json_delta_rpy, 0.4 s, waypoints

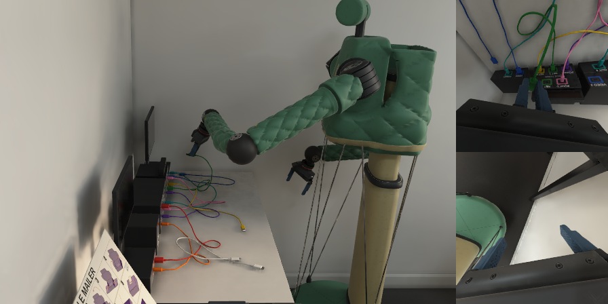R 246 -225 -5, 33 -15 -93, 68 -65 34, 110. L 775 -29 202, 42 -11 -90, 25 97 -1, 14. Base. Camera 413 2043 889, 9 -95 -31, -99 -11 4

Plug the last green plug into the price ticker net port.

{"right": {"position": {"x": -0.1, "y": -0.1, "z": -0.2}}, "left": {"position": {"x": 58.7, "y": 30.6, "z": -21.2}, "rotation": {"roll": 0.4, "pitch": 0.0, "yaw": 23.2}, "grip": 0.00}}
